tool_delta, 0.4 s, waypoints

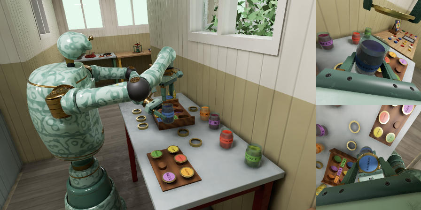R 29 378 981, -1 100 0, -56 -1 -83, 62. L 24 491 998, 78 34 -52, -55 0 -83, 67. Base. Camera 662, -2 40 92, 100 6 0

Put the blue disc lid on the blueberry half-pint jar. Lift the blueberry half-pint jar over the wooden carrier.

R495484518501500499491 L501500499500500500488
